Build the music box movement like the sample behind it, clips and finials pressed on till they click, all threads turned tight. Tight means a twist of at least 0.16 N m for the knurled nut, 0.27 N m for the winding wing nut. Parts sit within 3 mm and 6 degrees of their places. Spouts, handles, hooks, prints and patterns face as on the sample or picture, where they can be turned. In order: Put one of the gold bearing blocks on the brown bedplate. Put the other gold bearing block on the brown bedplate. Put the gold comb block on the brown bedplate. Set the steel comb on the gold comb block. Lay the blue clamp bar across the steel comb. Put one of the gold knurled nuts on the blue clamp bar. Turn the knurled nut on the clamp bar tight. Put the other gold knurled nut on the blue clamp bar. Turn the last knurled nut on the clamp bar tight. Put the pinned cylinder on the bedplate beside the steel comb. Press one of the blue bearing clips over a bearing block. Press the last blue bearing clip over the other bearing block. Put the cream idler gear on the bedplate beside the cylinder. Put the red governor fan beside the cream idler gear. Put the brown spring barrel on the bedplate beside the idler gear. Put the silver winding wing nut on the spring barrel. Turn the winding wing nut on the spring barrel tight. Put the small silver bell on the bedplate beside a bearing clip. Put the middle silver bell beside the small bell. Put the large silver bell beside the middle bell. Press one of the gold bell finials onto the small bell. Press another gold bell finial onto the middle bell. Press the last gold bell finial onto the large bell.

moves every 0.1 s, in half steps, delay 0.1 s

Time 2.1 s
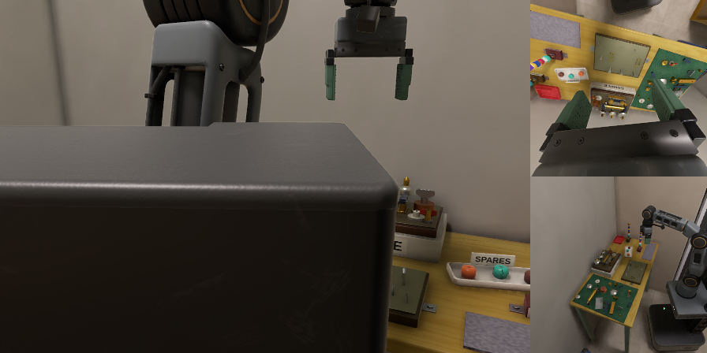C515 R538514413501600500400501505094e491486346

hold
B500500502
B501500509
B501500518
B501500528
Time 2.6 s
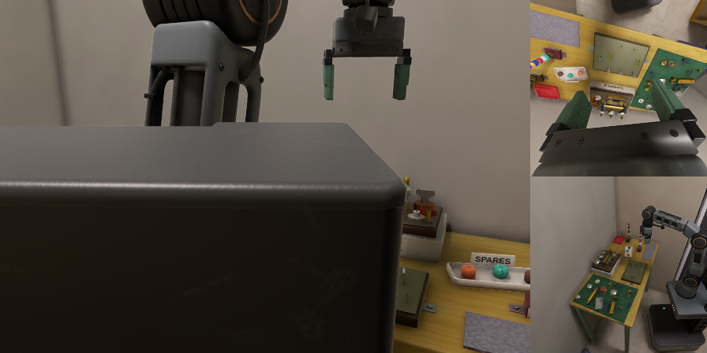C515 R536514415501600500400501503094e491486347

B502500536
R498500501 B503500543
B503500550
B503500557
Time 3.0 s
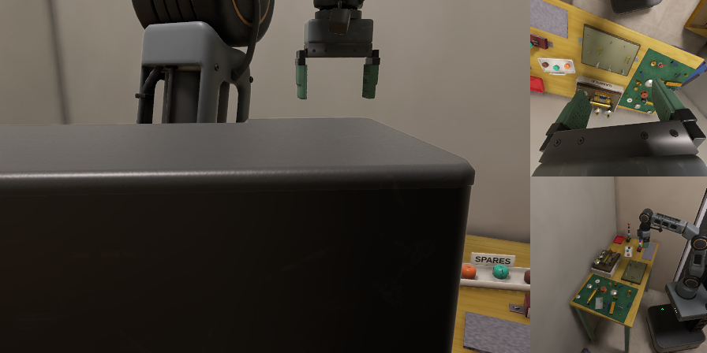C515 R524514422500600500401500490094e487486349

B504500563
B504500568
R498500501 B504500572
B505500578
